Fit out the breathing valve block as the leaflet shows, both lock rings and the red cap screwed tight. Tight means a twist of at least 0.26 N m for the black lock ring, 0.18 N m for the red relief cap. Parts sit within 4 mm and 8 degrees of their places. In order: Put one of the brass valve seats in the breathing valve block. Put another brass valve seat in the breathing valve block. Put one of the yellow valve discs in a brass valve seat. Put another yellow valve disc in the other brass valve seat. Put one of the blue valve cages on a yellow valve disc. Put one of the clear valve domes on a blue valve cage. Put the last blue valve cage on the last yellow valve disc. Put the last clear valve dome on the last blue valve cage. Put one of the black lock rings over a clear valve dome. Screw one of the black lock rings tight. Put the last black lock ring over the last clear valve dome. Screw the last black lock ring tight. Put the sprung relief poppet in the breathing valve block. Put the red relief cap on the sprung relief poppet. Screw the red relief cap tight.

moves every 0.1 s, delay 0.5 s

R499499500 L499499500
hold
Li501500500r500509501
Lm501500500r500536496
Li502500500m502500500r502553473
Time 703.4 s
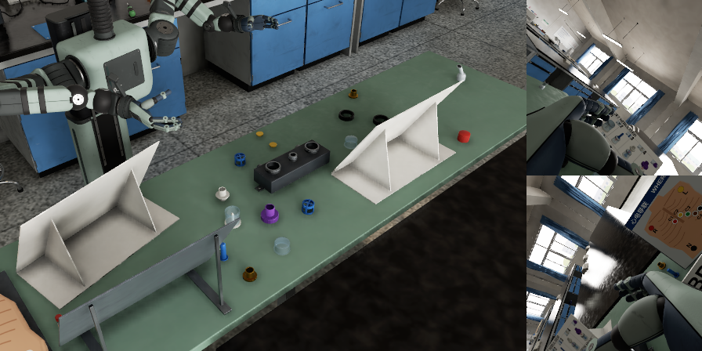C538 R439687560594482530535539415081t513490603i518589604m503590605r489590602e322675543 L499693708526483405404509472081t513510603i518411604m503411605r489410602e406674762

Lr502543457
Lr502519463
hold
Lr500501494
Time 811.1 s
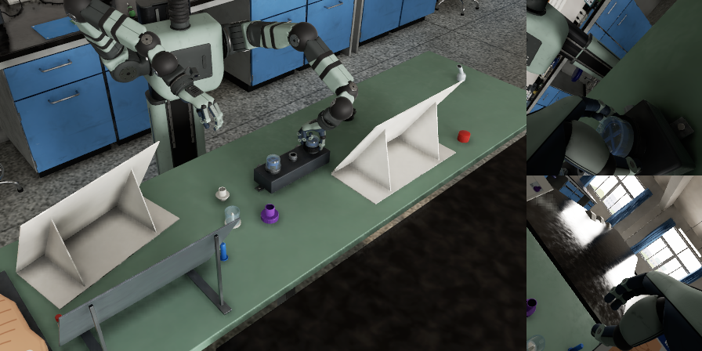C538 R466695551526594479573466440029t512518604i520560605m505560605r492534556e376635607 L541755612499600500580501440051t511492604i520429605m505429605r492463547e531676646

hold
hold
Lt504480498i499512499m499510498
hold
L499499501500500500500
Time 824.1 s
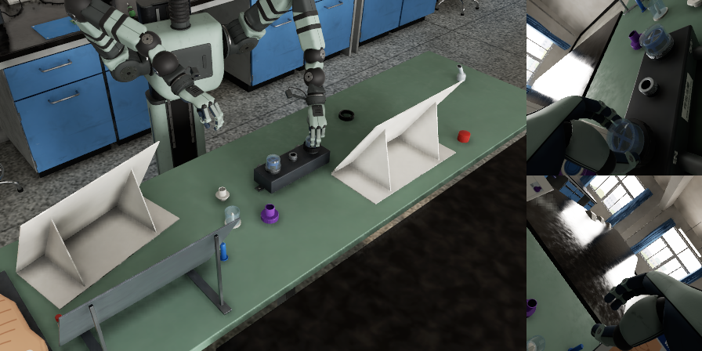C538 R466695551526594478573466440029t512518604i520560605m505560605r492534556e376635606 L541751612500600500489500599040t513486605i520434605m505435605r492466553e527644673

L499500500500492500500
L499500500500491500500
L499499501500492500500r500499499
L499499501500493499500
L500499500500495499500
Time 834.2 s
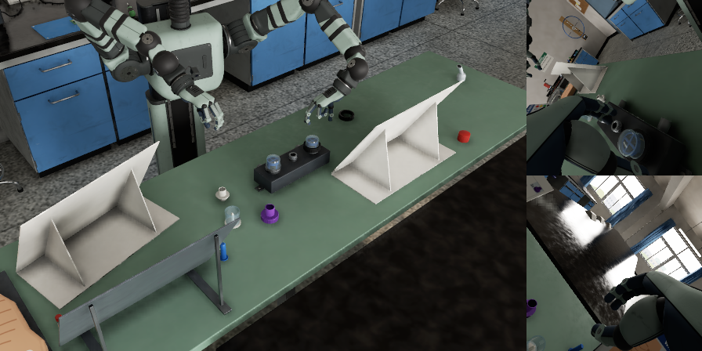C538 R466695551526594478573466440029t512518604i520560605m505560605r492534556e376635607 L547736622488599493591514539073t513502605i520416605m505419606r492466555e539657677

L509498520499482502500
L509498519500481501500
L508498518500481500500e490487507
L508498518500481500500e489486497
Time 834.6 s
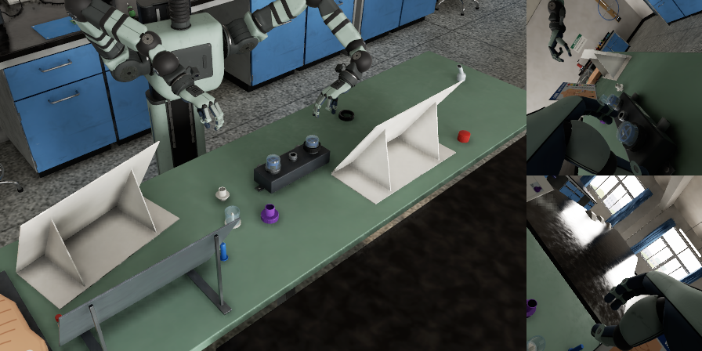C538 R467695551526594479573466440029t512518604i520560605m505560605r492534556e376635606 L553735632482597481572526564071t513502605i520419605m505419606r492466555e542657695

L508498518500481500500e490487493
L508499518500481500500e491488491
L508499518500481500500e492489489
L507499517500481500500e492491487
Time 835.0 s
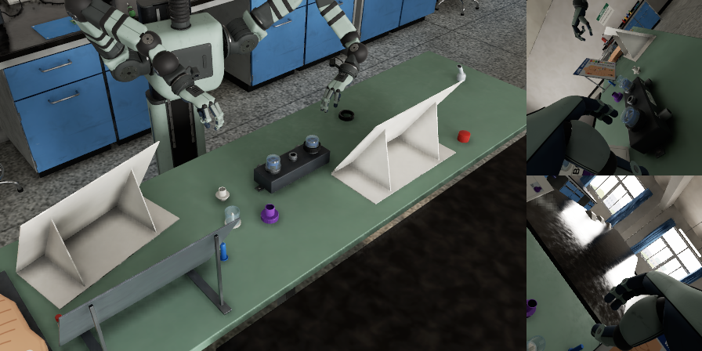C538 R467695551526594478573466440029t512518604i520560605m505560605r492534556e376635606 L557735641486596475550528582071t513502605i520419605m505419606r492466555e538652703

L507499517500481500500e493493485
L507498517500481500500e495495483
L507498517500481500500e495495486
L507499517500481500500e495495494
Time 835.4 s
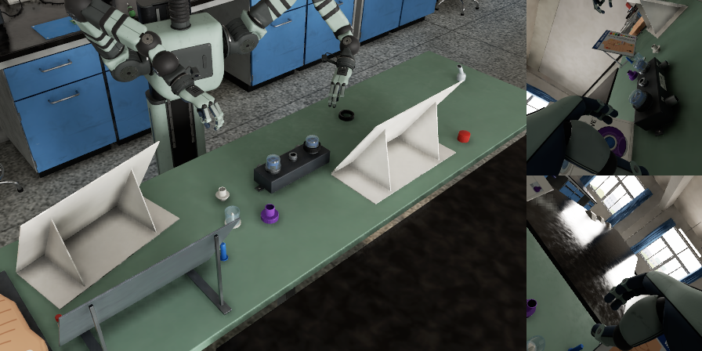C538 R466695551526594478573466440029t512518604i520560605m505560605r492534556e376635606 L561734647493596473527528592071t513502605i520419605m505419606r492466555e535648700

L507500517500481501500e494494501
L507499517500481500500
L507500517500481500500e495496497
L507501517500481500500e498499487
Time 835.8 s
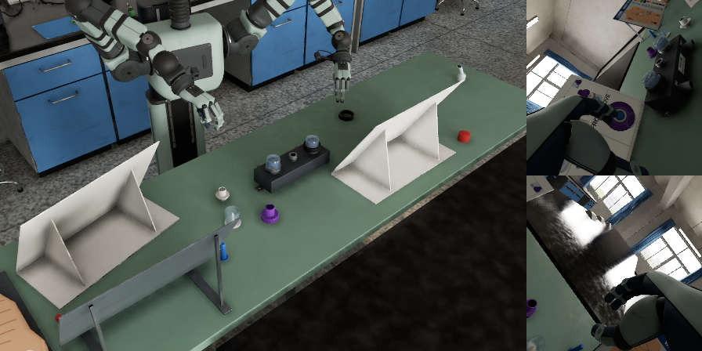C538 R466695551526594478573466440029t512518604i520560605m505560605r492534556e376635606 L566734656503596472495528596071t513502605i520419605m505419606r492466555e531644693

L507501516501481501500e497499486
L507502516502481501500
L507503517503481502500
L507504517503481503500
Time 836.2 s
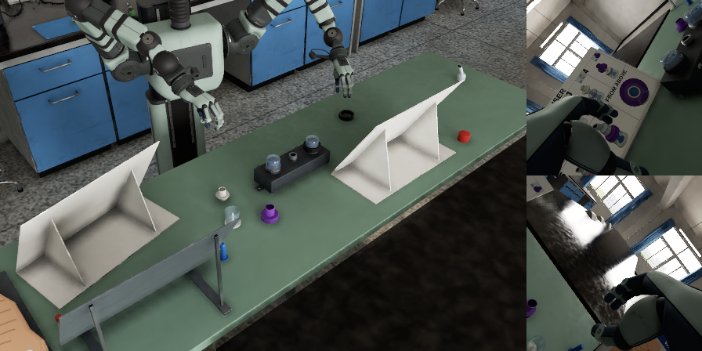C538 R466695551526594478573466440029t512518604i520560605m505560605r492534556e376635606 L569734662510596473470529591071t513502605i520419605m505419606r492466555e529642694

L507506516504482504500
L506509515505482505500
L506511513505482505500
L505514512505482506500
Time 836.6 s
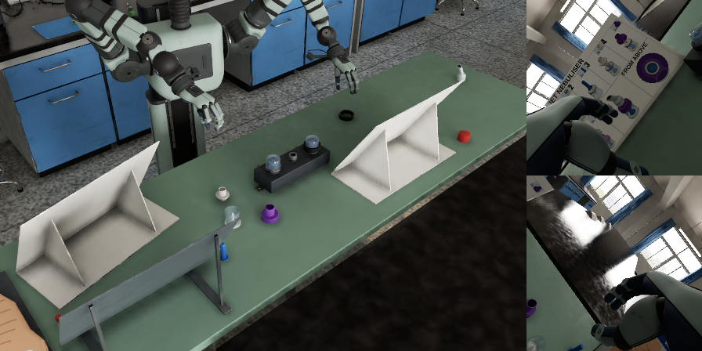C538 R467695551526594479573466440029t512518604i520560605m505560605r492534556e376635606 L573735669516597479444526579071t513502605i520419605m505419606r492466555e528641689

L504517510504482507500
L503519508503483507500e502510478
L502522506503482506500e504513478
L502524505502483506500e505516475
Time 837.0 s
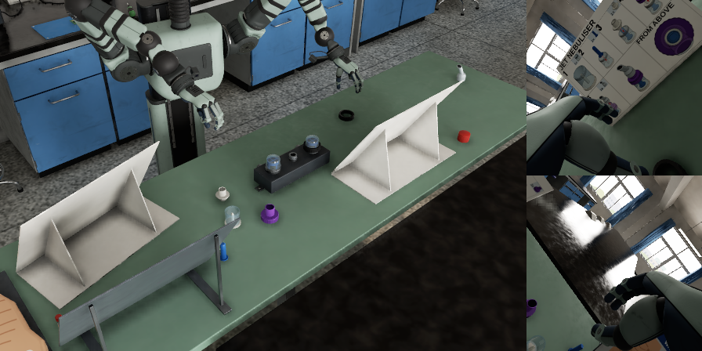C538 R466695551526594478573466440029t512518604i520560605m505560605r492534556e376635606 L577739677513599491421516559071t513502605i520419605m505419606r492466555e525641680

L500523503501486504500e506518479
L499520501501490502500
L499511501
L499502501500499500500
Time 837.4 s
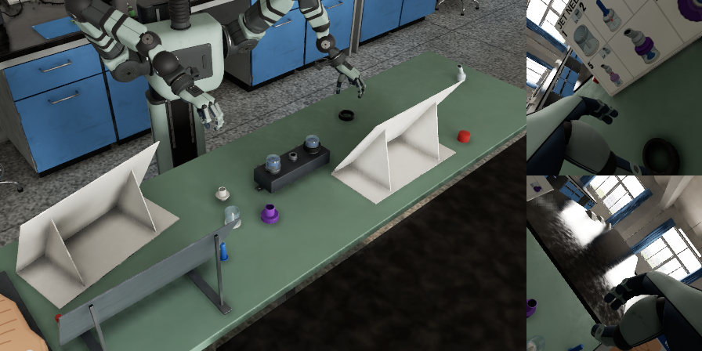C538 R466695551526594478573466440029t512518604i520560605m505560605r492534556e376635606 L579747681505600498408505538071t513502605i520419605m505419606r492466555e526644673

hold
hold
hold
hold
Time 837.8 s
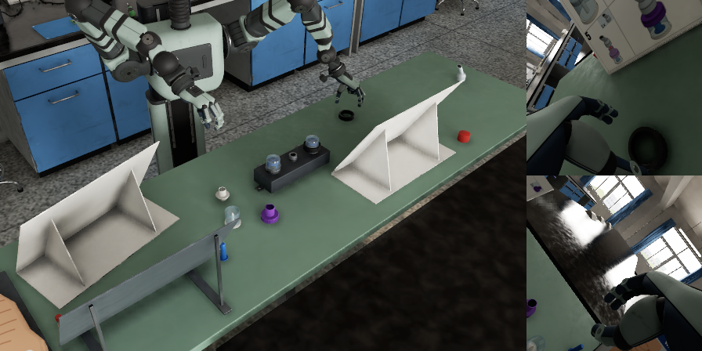C538 R467695551526594478573466440029t512518604i520560605m505560605r492534556e376635606 L579756682500600500402500521071t513502605i520419605m505419606r492466555e529651664

L499499500
hold
L498499500
hold
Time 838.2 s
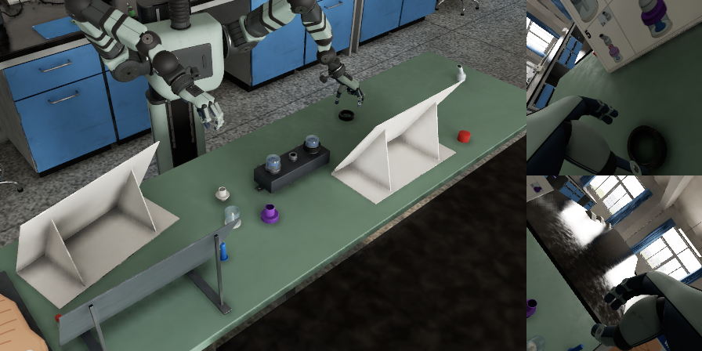C538 R466695551526594478573466440029t512518604i520560605m505560605r492534556e376635606 L579756682500600500402500520071t513502605i520419605m505419606r492466555e529652664

hold
hold
L499506501
L499514502500499499500
L499517503
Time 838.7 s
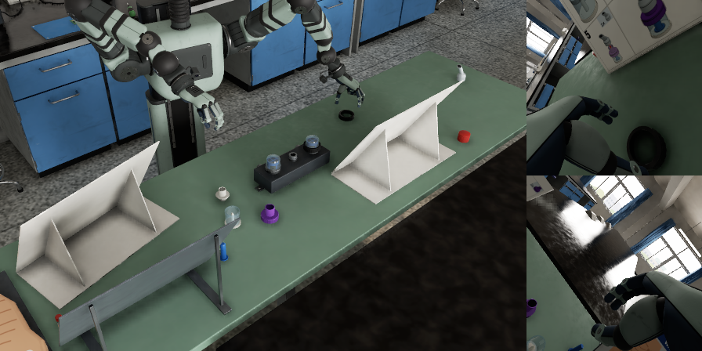C538 R466695551526594478573466440029t512518604i520560605m505560605r492534556e376635606 L579756682500600500402500520071t513502605i520419605m505419606r492466555e529652664

L499518502t500499500i500501500m500501500
L499517502t500496500i500505500m500505500
L499515501t500492500i500508500m500508500
L499511500t500490500i500510500m500510500
L499506501t500490500i500506500m500506500
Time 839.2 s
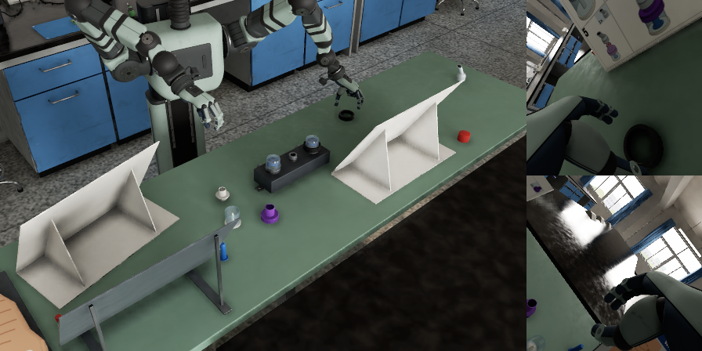C538 R466695551526594478573466440029t512518604i520560605m505560605r492534556e376635606 L579760682500600500402500520071t513502605i520419605m505419606r492466555e532656663

L498502501t500497500i500501500m500501499
L498501500t500492500i500503500m500502499r500500498
Lt501487499i499507500m500506499
Lr500500497
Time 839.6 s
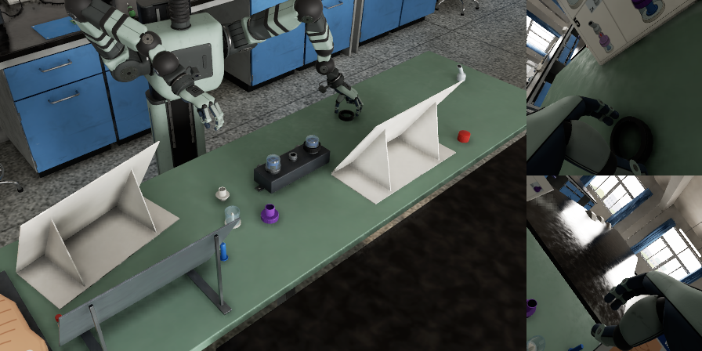C538 R467695551526594478573466440029t512518604i520560605m505560605r492534556e376635606 L579767682500600500402500520062t513498605i520424605m505424606r492466555e535660664

Lt501486499i499509500m500508499
Lr500500498
L499500501r500500498
Lt502486499r500500498
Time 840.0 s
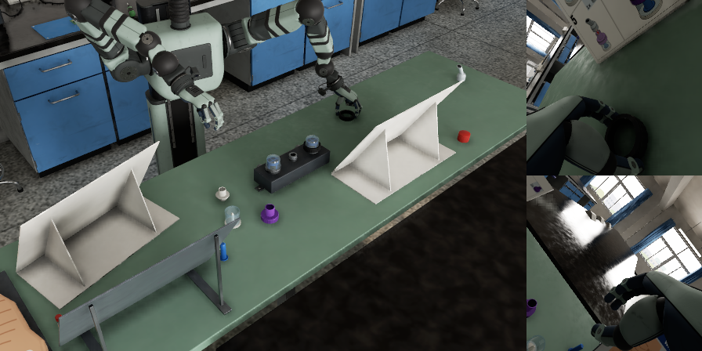C538 R466695551526594478573466440029t512518604i520560605m505560605r492534556e376635606 L579769682501600500402500520053t512493605i520428605m505428605r492466554e536662664

hold
Lr500500498e503494512
Le505487526
Le504486531
L499499500r500499499e503488532
Le504491533
L499498500e502492530
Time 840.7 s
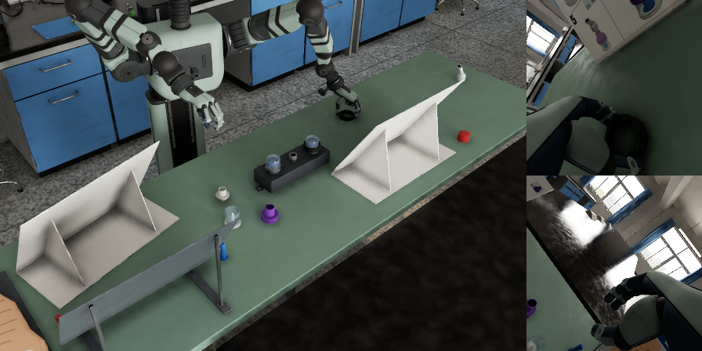C538 R466695551526594478573466440029t512518604i520560605m505560605r492534556e376635606 L579769682501600500402501520052t513493605i520429606m505429605r492466550e536662664

L499491500e496490517
L500483499500500499500r500499499e490487503
L501476493500501498500e486484494
L502473485499501496500e482483488
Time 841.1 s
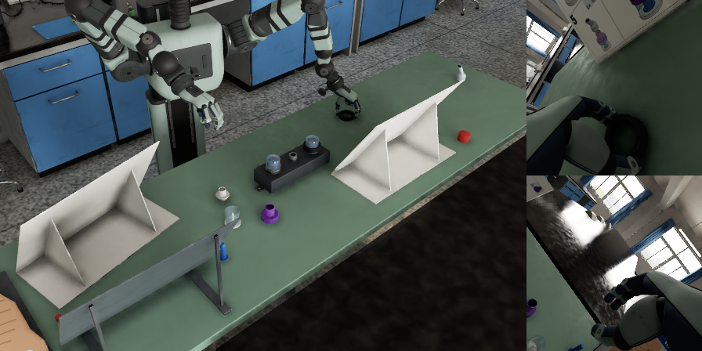C538 R466695551526594478573466440029t512518604i520560605m505560605r492534556e376635606 L579769683500600500402500519052t513493605i520429606m505429605r492465548e539655680

L503472472498500491500e480485478
L502474462497499487500
L497476457497499486500
L493478455498498487500
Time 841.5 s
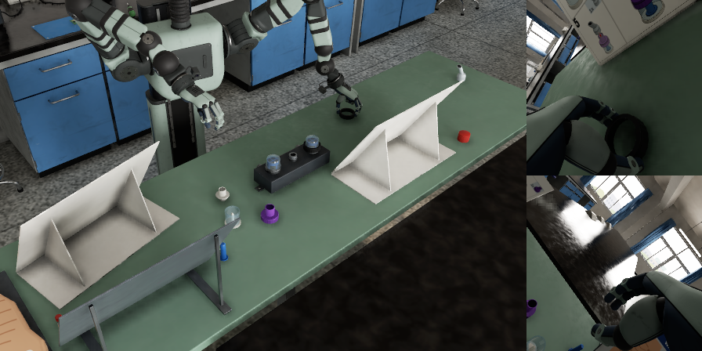C538 R467695551526594478573466440029t512518604i520560605m505560605r492534556e376635606 L579766682501600500402501520052t513493605i520429606m505430605r492465547e537651685

L487480454498498492500
L482482455499497496500t500485499
L477484458500496499500
L473485460500496500500
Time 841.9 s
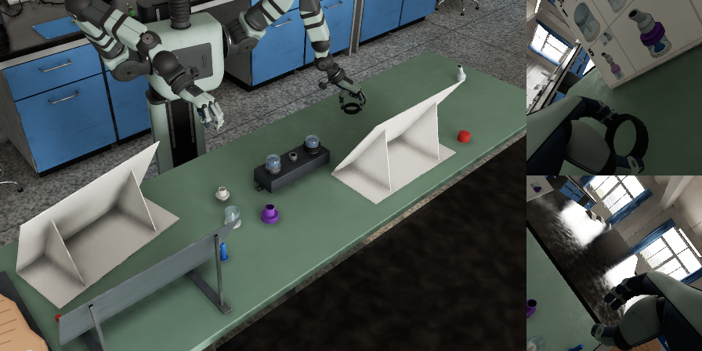C538 R466695551526594478573466440029t512518604i520560605m505560605r492534556e376635606 L581754671513599497403513519052t513493605i520429606m505430605r492464547e528644676

L470487461499495500500e456499482
L467489463500495501500e466497492
L464490465500495501500e479495500
L463491467500495500500e489496502
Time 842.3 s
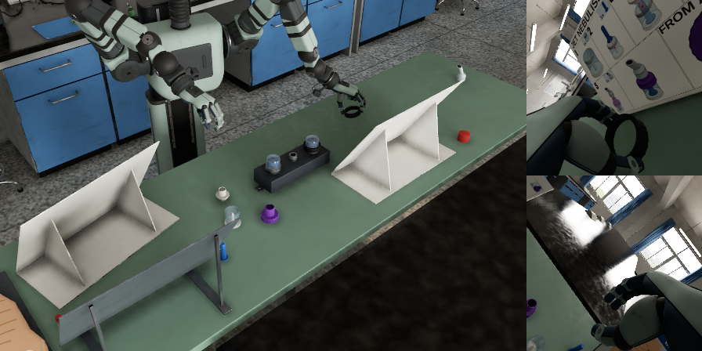C538 R466696551526594479573466440029t512518604i520560605m505560605r492534556e376635606 L577745650527596496405527516052t513493605i520429606m505430605r492464547e511643656

L462492468500495500500e494499501
L461494469499495501500e498501498
L460495470499495501500e495505493
L459496470500496500500e495509489
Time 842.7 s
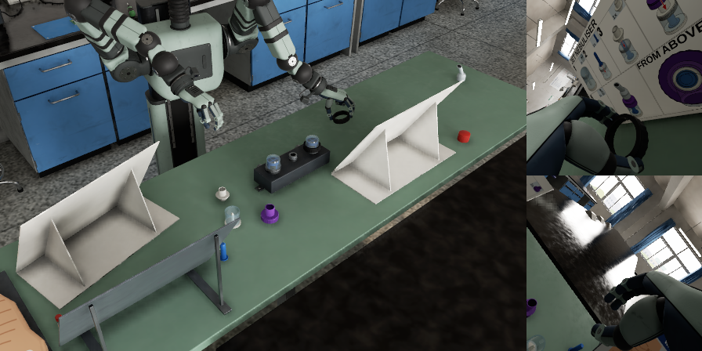C538 R466695551526594479572466440029t512518604i520560605m505560605r492534556e376635607 L562739630526596498404527508052t513493605i520429606m505430605r492464547e490641648

L459496470500497501500e498511487
L460497470500497504500e500512487
L462498471500497509500e501510490
L463499471499497513500e500508492
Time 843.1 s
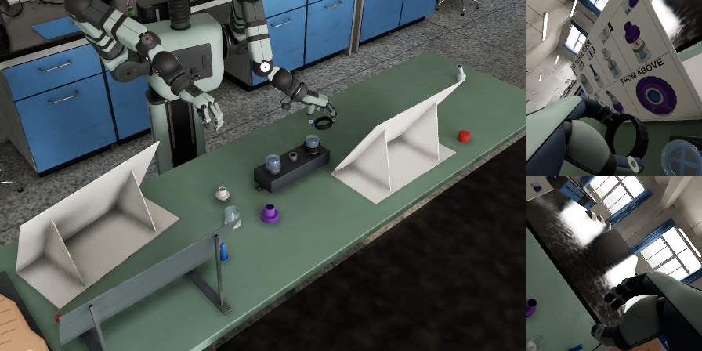C538 R466695551526594478572466440029t512518604i520560605m505560605r492534556e376635607 L547737618526596500404526501052t513493605i520429606m505430605r492464547e489641649

L464500469499498515500
L467502470499500514500
L475505477499500509500
L485508486499500504500
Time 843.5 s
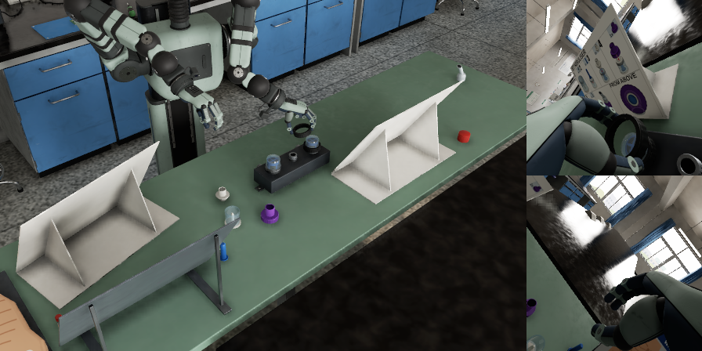C538 R466695551526594478572466440029t512518604i520560605m505560605r492534556e376635606 L529735604524597501403524496052t513493605i520429606m505430605r492464547e487644644

L493505494
L499501500
hold
hold
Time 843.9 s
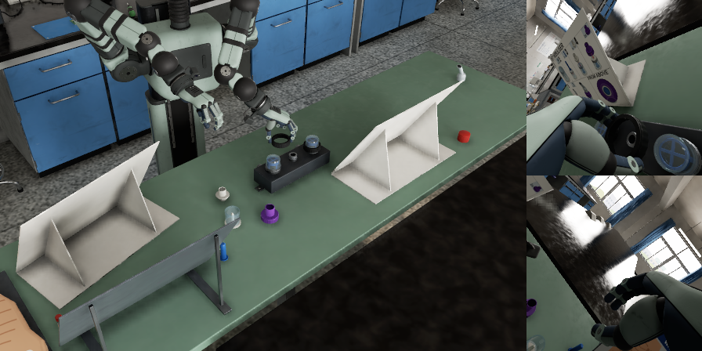C538 R466695551526594479572466440029t512518604i520560605m505560605r492534556e376635606 L512736590504600500400504493052t513493605i520429606m505430605r492464547e485648640

hold
hold
L501500502
hold
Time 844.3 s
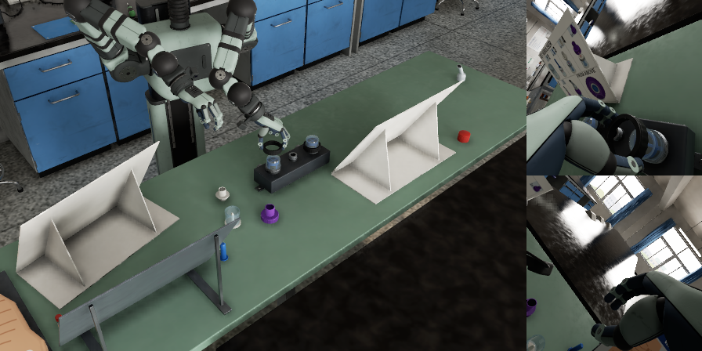C538 R466695550526594479572466440029t512518604i520560605m505560605r492534556e376635606 L508738585500600500400500493052t513493605i520429606m505430605r492464547e484651638

L501499502
hold
hold
L501501501
L501509501
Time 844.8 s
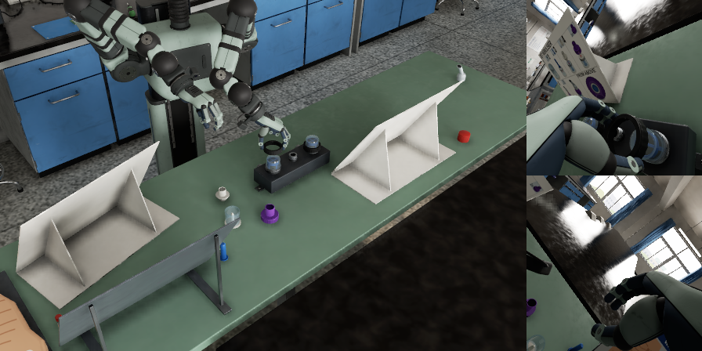C538 R466695551526594479572466440029t512518604i520560605m505560605r492534556e376635606 L508738586500600500400500493052t513493605i520429606m505430605r492464547e484651638

L501516501
L500516500t499485499i500508499m500506500
L500511500
L500508501
L500507502e506508495
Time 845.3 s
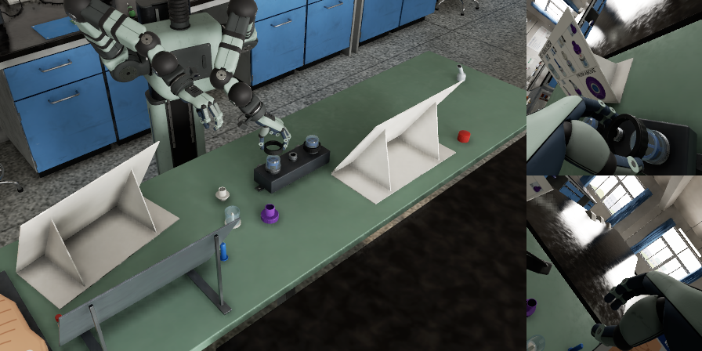C538 R466695551526594479572466440029t512518604i520560605m505560605r492534556e376635606 L508740586500600500400500493052t513493605i520429606m505430605r492464547e484652637

L500508502e508509495
L501508502t502486499m500507499e506509495
L501508502
L500507501
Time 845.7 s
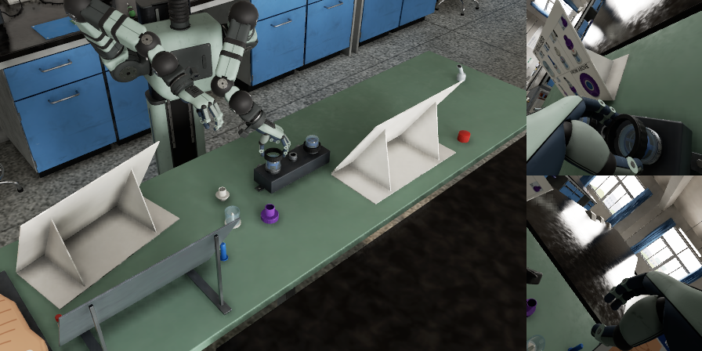C538 R466696550526594479572466440029t512518604i520560605m505560605r492534556e376635606 L508745585500600500400500493052t512493605i520429605m505429606r492464547e485654635

L500506501
L501506502
L501506502
L501507502
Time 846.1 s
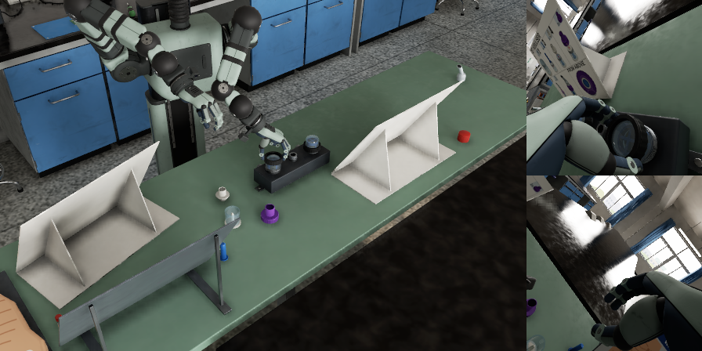C538 R466696551526594479572466440029t512518604i520560605m505560605r492534556e376635606 L508749585500600500400500493052t512493605i520429605m505429606r492464547e487657633

L500506501
L500505501
Lt502485499i499508500
hold
